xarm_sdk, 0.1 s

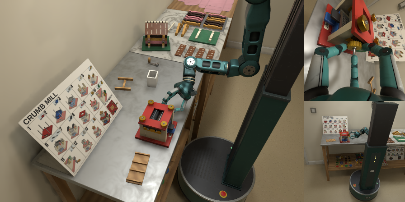R 323 240 940, 46 79 -40, 85 -26 46, 35, tips 0 -31 152, 27 15 152, -14 8 148. Base. Camera 89 965 1700, 28 -67 -69, -92 -39 0
arm.set_servo_cartesian([323.1, 240.1, 939.7, 131.1, -52.7, 115.1])
arm.set_gripper_position(203)
arm.move_thumb(0.0, -31.1, 152.2)
arm.move_index(26.6, 15.3, 151.9)
arm.move_middle(-13.9, 8.0, 147.5)
base.move(0.0, 0.0, 0.0)

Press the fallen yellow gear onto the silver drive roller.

arm.set_servo_cartesian([323.1, 239.9, 939.7, 131.1, -52.7, 115.1])
arm.set_gripper_position(228)
arm.move_thumb(0.0, -30.8, 152.5)
arm.move_index(27.1, 15.2, 152.1)
arm.move_middle(-20.5, 11.6, 149.4)
